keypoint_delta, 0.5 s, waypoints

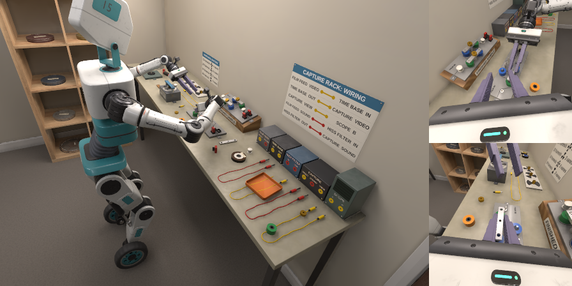R -50 740 1411, -40 57 72, 88 0 48, 17. L -93 655 1500, 70 57 -43, -52 0 -86, 45. Base. Camera 818, 4 57 82, 100 -7 0

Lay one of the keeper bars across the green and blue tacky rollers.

R500512500515499508485499492 L500500500
